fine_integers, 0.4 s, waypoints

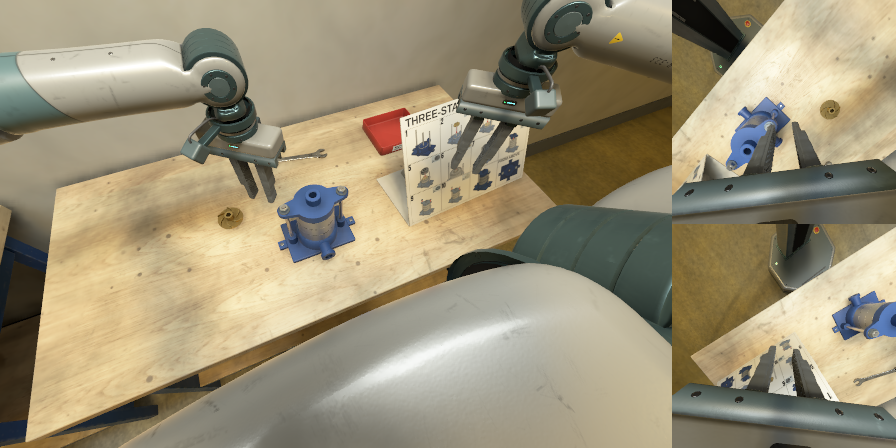R 325 -435 280, 0 1 -100, 71 71 1, 30. L 487 -59 227, 0 0 -100, 68 73 0, 30. Base. Head -28 60. Camera 114 -35 688, 44 -23 -87, -47 -88 0
32539,-43529,28001,11997,29033,160,3028,48737,-5874,22672,-11499,-29195,-28,3028,0,0,0,-4852,10413

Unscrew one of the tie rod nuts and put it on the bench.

28932,-49698,25800,22042,22374,44,3028,47140,-9124,21193,-17052,-26327,-64,3028,2,2,2,-4841,10405
